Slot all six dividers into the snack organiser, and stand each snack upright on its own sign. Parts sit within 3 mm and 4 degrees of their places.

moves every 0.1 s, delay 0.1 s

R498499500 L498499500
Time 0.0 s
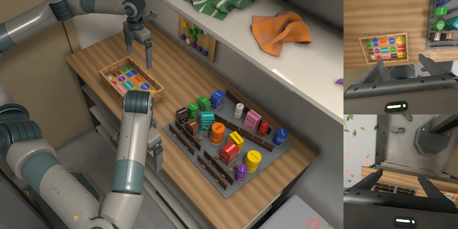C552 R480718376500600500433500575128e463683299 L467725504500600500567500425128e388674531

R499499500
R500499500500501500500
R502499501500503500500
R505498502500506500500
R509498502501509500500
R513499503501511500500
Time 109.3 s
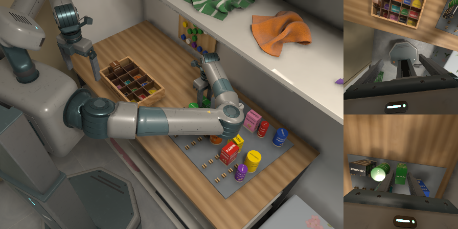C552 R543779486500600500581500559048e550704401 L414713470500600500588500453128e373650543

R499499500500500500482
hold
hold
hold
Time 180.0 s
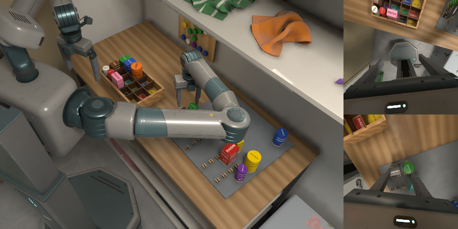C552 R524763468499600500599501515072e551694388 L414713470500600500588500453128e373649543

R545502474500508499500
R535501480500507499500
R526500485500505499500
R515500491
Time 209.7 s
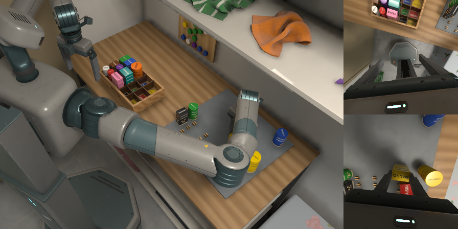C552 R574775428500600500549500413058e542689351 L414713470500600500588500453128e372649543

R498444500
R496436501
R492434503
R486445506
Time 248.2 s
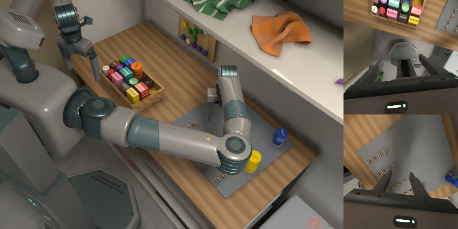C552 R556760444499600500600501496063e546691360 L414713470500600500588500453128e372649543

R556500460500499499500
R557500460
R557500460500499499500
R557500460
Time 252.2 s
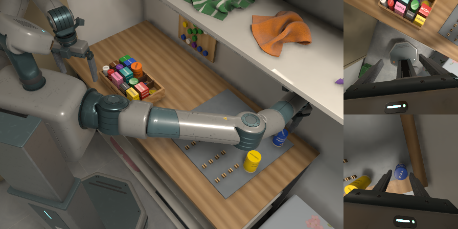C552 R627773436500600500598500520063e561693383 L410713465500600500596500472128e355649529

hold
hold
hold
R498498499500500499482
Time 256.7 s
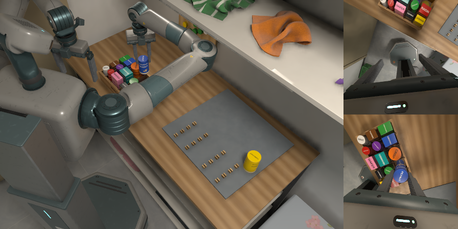C552 R468746525501600500599500516048e532691471 L410713465500600500596500472128e356649529

hold
hold
hold
R500509498500501500500
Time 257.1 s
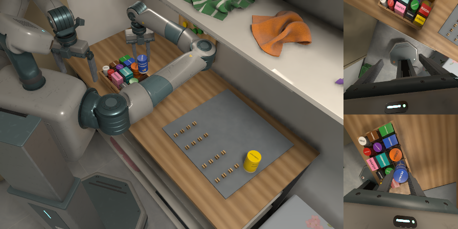C552 R468746525500600500599500516048e532691471 L410713465500600500596500472128e356649529

R500520498
R500532498
R500538499
R499543499
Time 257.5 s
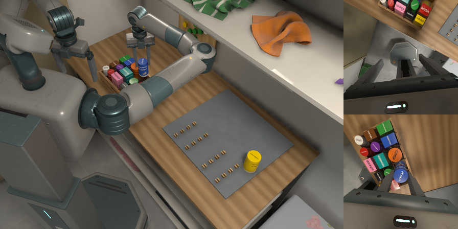C552 R468753525500600500599500515048e532694471 L410713465500600500596500472128e355649529

R499544499
R499542499
R499538499
R499529499
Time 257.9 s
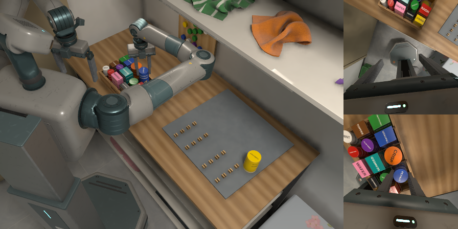C552 R468768525500600500599500516048e532702470 L410713465500600500596500472128e355649529

R499520499
R499511499
hold
hold
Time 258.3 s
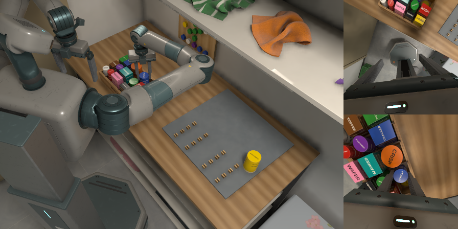C552 R468775525500600500599500516048e532707469 L410713465500600500596500472128e355649529

hold
R499500499500500500510
R499500499500500500506
hold
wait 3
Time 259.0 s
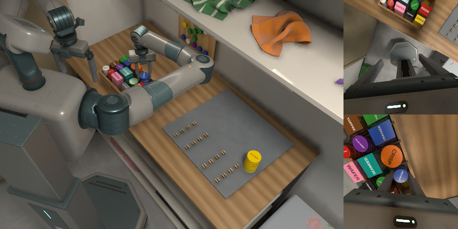C552 R468775525500600500599500516054e532707469 L410713465500600500596500472128e355649529

R499490499
R499476499
R501465498
R503461496
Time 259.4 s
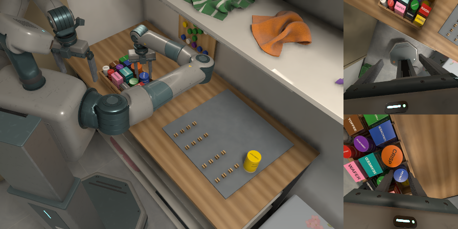C552 R468773525500600500599500516054e532706469 L410713465500600500596500472128e355649529

R507467492
R512477487500501500500
R521486479
R531491468500502500500
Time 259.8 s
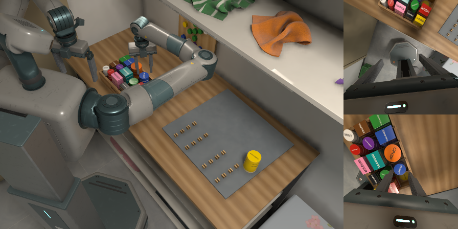C552 R469762523500600500599500516054e534700468 L410713465500600500596500472128e355649529

R540493459500502500518e535492456
R546497453500502500500
R549500451500502500500
R549502450499503500500
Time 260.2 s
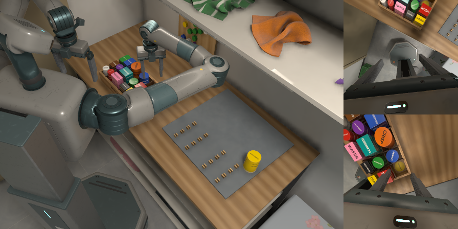C552 R482759511500600501599500513072e545698454 L410713465500600500596500472128e355649529

R549502451499503500500
R549502451499503500500
R549502451
R549502450499502499500
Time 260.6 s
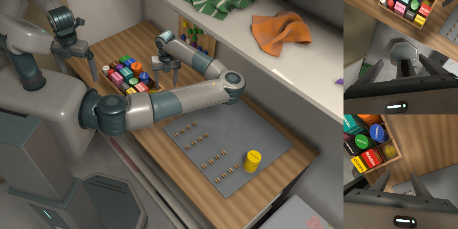C552 R499760494500600501599500510072e556697431 L410713465500600500596500472128e355649529

R549501450499502499500
R549501450500503499500e511488426
R549502450500503500500
R549502450500503500500
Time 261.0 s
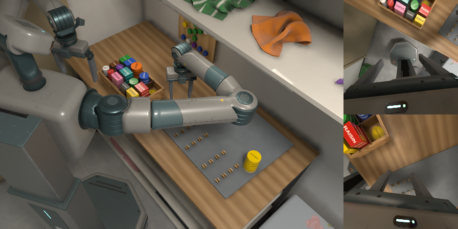C552 R516761478500600500600500508072e562695406 L410713465500600500596500472128e355649529

R549502451
R549501451499503500500
R549501451
R549501451500503499500
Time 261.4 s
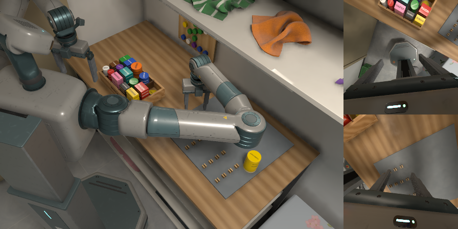C552 R530762463499600501600501505072e561691381 L410713465500600500596500472128e355649529

R549501451500503499500
R549502450500503499500
R549502450e482489451
R549502450500502500500
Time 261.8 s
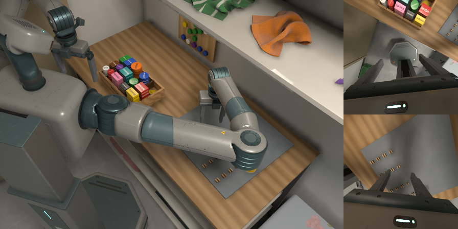C552 R547763446500600500600500502072e556685360 L410713465500600500596500472128e355649529

R549501450500503500500
R549501450500503499500
R549501451500503499500e483493469
R549502451500503499500e485494475
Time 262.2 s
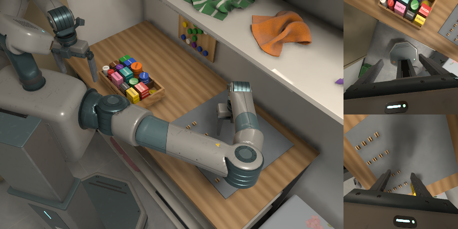C552 R566764427499600500600501498072e549682345 L410713465500600500596500472128e355649529

R546501454e488496481
R541501458499502499500e491497486
R534500465e493499489
R526500473500502499500
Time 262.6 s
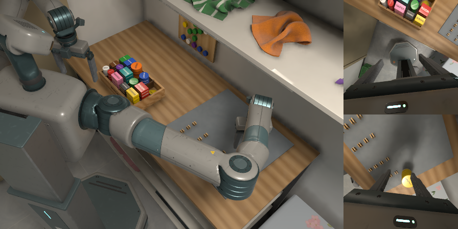C552 R581765412499600500600501496072e544680337 L410713465500600500596500472128e355650529

R518500481
hold
hold
hold
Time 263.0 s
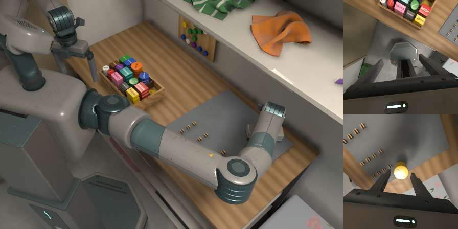C552 R589765404500600501600500494072e542680335 L410713465500600500596500472128e355649529

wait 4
R499498500
hold
hold
R498509500
R498518500
